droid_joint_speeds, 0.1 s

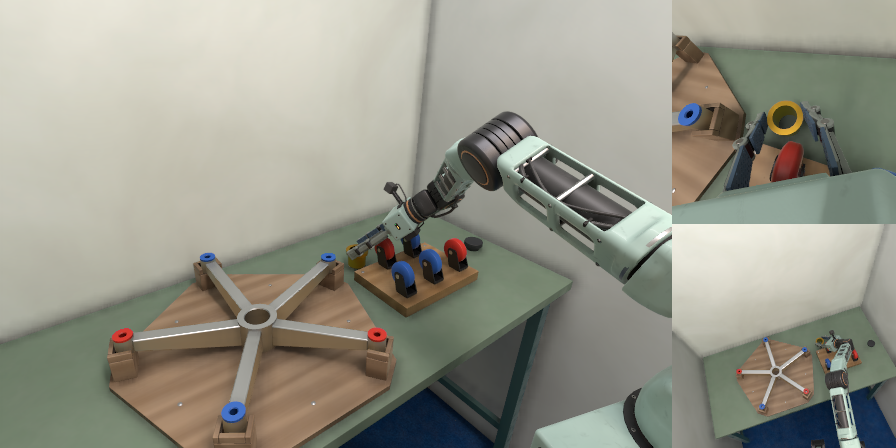R joints -11 73 -32 64 97 54 71, 794 92 62, 49 53 -69, 73 -68 0, 59. Torso joints 352. Base. Camera -143 488 647, 84 -29 -46, -32 -95 1

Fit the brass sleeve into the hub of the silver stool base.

[-0.15, -0.42, -0.05, 0.31, -0.19, 0.03, 0.15, 0.64, 0.001, 0.000, 0.000, 0.00]
